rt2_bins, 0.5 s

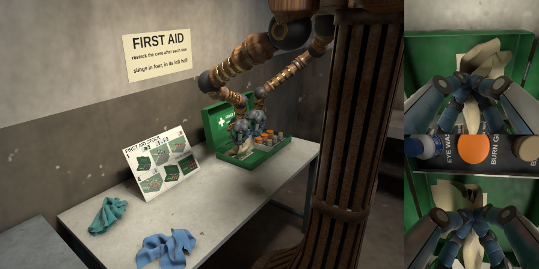R 523 -426 936, 14 6 -99, -63 77 -4, 1, tips 0 -9 179, 13 3 179, 2 11 178, -11 -2 177. L 541 -254 936, 12 -8 -99, 78 63 4, 0, tips 0 6 179, 10 -2 180, 2 -12 177, -12 0 178. Base. Camera -231 1122 1678, 56 -73 -40, -81 -59 -5

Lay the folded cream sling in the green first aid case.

0 102 132 107 128 128 128 255 128 128 128 128 128 128 128 128 128 128 128 128 102 132 106 128 126 128 255 128 128 128 128 128 128 128 128 128 128 128 128 128 128 128
